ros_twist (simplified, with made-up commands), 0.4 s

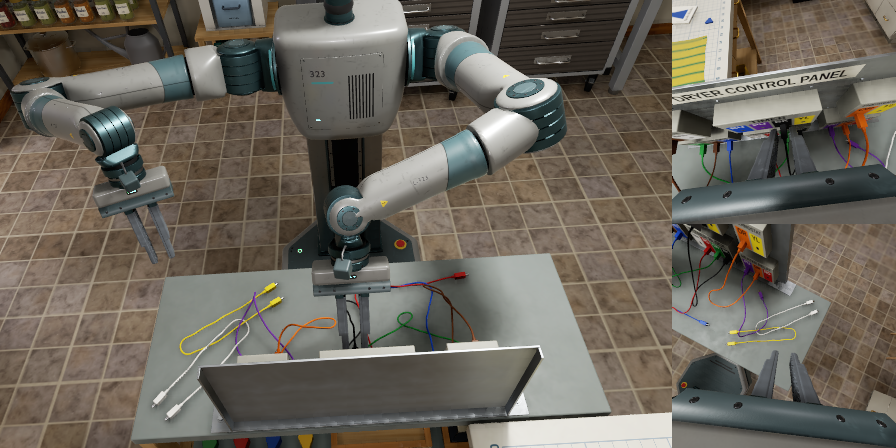R 526 -383 227, 29 11 -95, 34 -94 0, 22. L 722 -16 169, 50 0 -87, 0 -100 0, 22. Base. Camera 1130 -25 1002, -64 -1 -77, 4 100 -5

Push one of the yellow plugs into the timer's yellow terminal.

right_twist: {linear: {x: -0.002, y: 0.040, z: -0.032}, angular: {x: 0.03, y: -0.05, z: 0.41}}
right_gripper: {position: 0.022}
left_twist: {linear: {x: -0.061, y: 0.045, z: 0.076}, angular: {x: 0.00, y: 0.03, z: -0.03}}
left_gripper: {position: 0.022}
cmd_vel: {linear: {x: 0.000, y: 0.000}, angular: {z: 0.000}}
